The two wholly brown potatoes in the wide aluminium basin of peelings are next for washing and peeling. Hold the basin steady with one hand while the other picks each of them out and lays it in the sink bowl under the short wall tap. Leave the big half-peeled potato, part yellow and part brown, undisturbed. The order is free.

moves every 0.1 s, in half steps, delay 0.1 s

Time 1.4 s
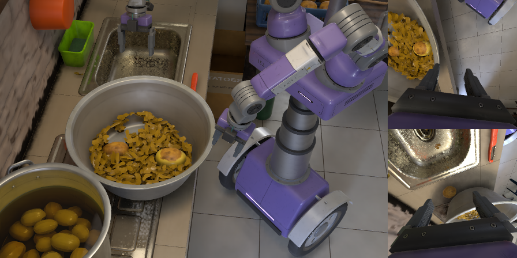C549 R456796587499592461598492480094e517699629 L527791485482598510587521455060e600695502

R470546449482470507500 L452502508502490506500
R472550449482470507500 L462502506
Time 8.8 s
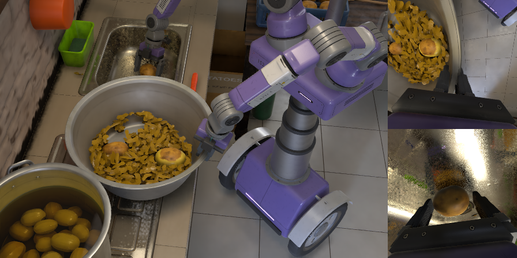C549 R458870642481592466587500450094e510752660 L514805488477597510588525460019e587707501

R491424482500502500500
R493410478498504500476
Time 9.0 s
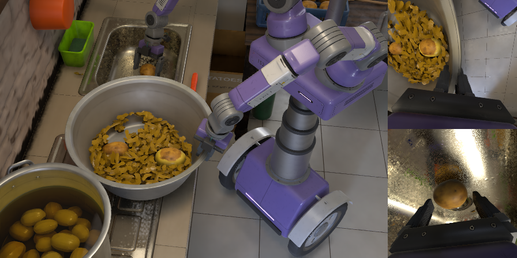C549 R457863640480592466586500450094e510744660 L514805488477597510588525460019e587707501

R493402470498506500500
R492400464498510500500
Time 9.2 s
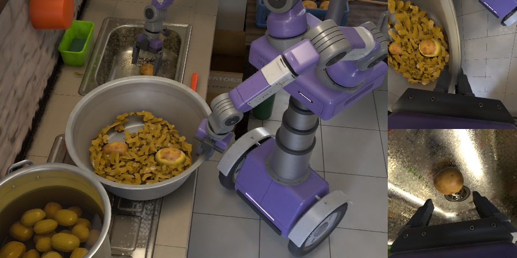C549 R456853638479592466585500448094e510734658 L514805488477597510588525460019e587707501

R492402458498514500500
R492404454498516500500
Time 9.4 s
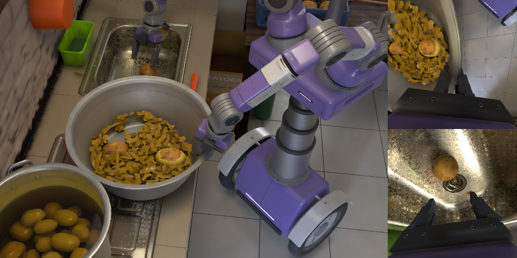C549 R455842634477592467583500444070e512724656 L514805488477597510588525460019e587707501

R494408448498518502500
R495412442496518502500
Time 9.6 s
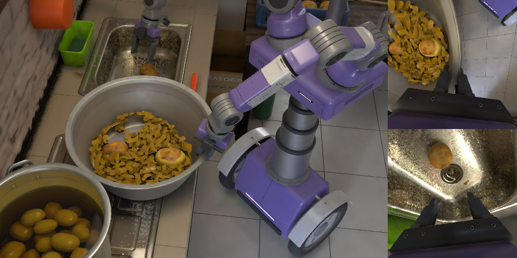C549 R454831628475591468579500439070e514715651 L514805488477597510588525460019e587707501

R497416436496518500500
R497418432498518500500
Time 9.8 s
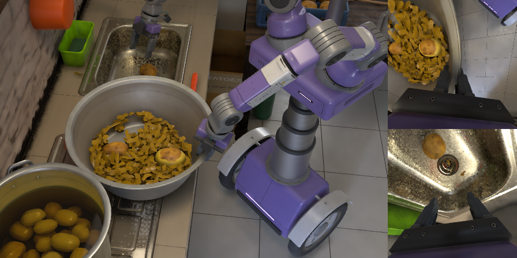C549 R454822622472591468574500433070e516707646 L514805488477597510588525460019e587707501

R497422428498516500500
R497428424498516502500
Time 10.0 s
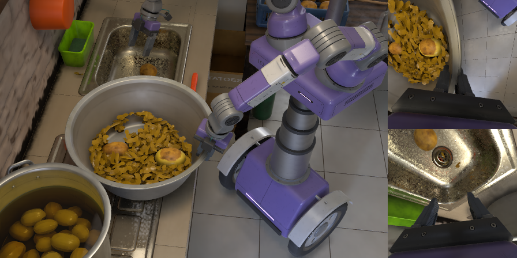C549 R454813614469590470570500428070e519700640 L514805488477597510588525460019e587707501

R498434418498518502500
R500438414498518500500
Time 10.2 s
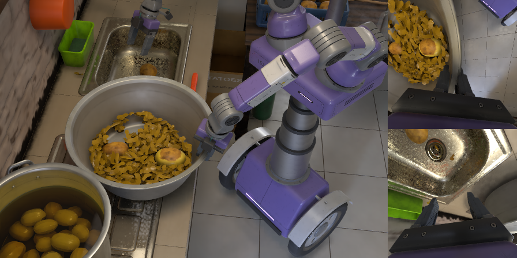C549 R454805606467590471565500424070e521694632 L514805488477597510588525460019e587707501

R500442410498518500500
R502448406496518502500
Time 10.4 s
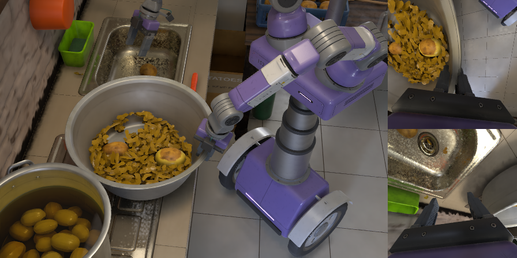C549 R454800599465590472561499421070e523692628 L514805488477597510588525460019e587707501

R502456402496518502500
R499462400498518500500
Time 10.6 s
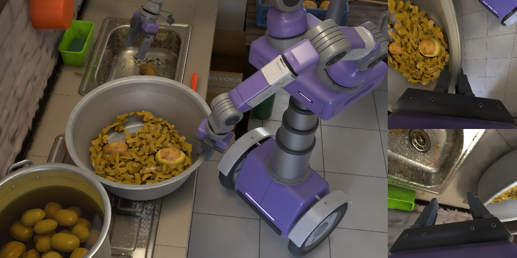C549 R454793586462589474554498416070e527687616 L514805488477597510588525460019e587707501

R499470396498516502500
R501478394498516502500
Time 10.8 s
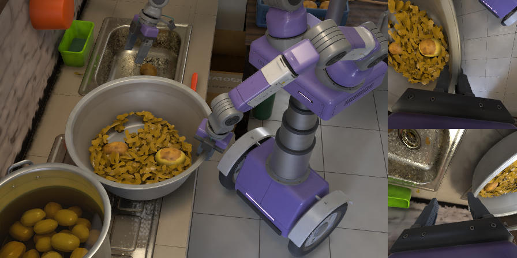C549 R454790578461589476549498413070e528686610 L514805488477597510588525460019e587707501

R499488394498518502500
R497494394498518502500
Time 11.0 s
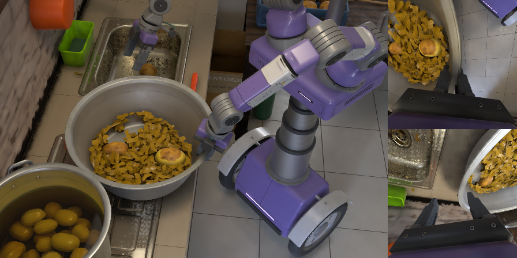C549 R454787564458588478542497409070e532687594 L514805488477597510588525460019e587707501

R497506394498518502500
R497516396498518502500e525546393
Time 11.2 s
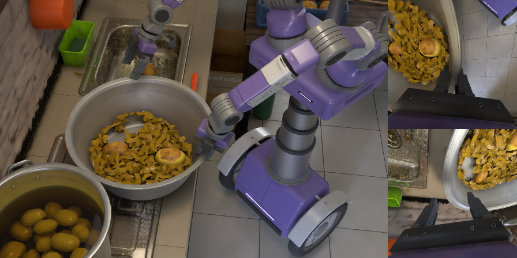C549 R454787552456588480536497407070e535691583 L514805488477597510588525460019e587707501

R495528400498518502500e521560397
R492540402496518502500e516572407
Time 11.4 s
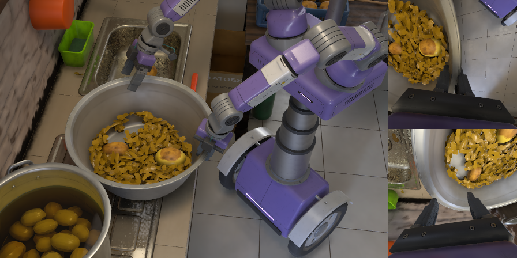C549 R453789541454587483529497404070e538697572 L514805488477597510588525460019e587707501

R488554410496518502500
R486562421498516502500
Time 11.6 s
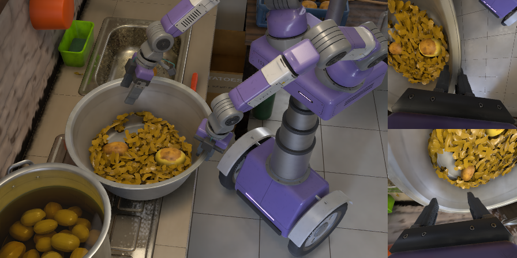C549 R452794530453587485522495403070e539706562 L514805488477597510588525460019e587707501

R487570433498514502500
R486572447498514500500
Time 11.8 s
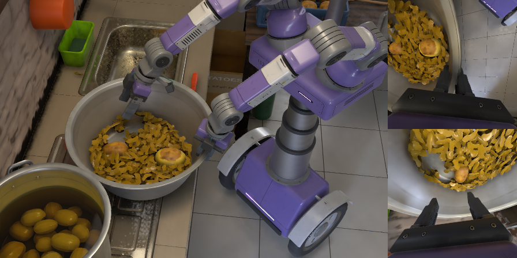C549 R451799524452587487518495402070e539712558 L514805488477597510588525460019e587707501

R484566463498510500500
R487552475
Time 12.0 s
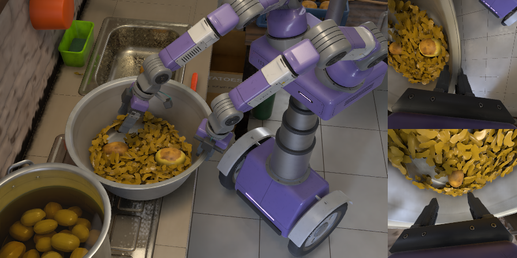C549 R449809516451587490511495401070e537726552 L514805488477597510588525460019e587707501

R493528488
R498508496
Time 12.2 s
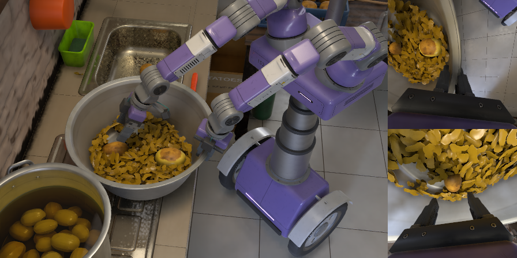C549 R448813515451587490510494401070e537729552 L514805488477597510588525460019e587707501

hold
hold
